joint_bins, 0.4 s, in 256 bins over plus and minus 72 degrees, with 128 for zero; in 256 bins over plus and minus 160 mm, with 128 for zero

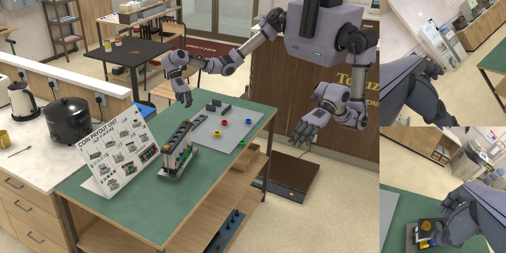R joints 39 23 76 60 -112 -75, 557 -340 294, 0 0 -100, 8 100 0, 38, tips 15 21 125, 23 73 125, 5 73 125, -11 40 66, -27 38 59. L joints 0 12 138 7 -80 11, 471 294 367, 34 -3 -94, -94 -3 -33, 96, tips 15 12 123, 26 -105 124, 5 -106 125, -16 -106 122, -40 -102 103. Torso joints 669. Base. Camera 1446 895 1116, -50 -68 -53, -79 61 -3

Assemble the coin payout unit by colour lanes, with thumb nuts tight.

127 122 120 120 131 117 100 128 128 128 128 128 128 128 128 128 128 128 128 128 128 128 128 128 128 128 128 128 255 128 128 128 128 128 128 128 128 128 128 128 128 128 128 128 128 128 128 128
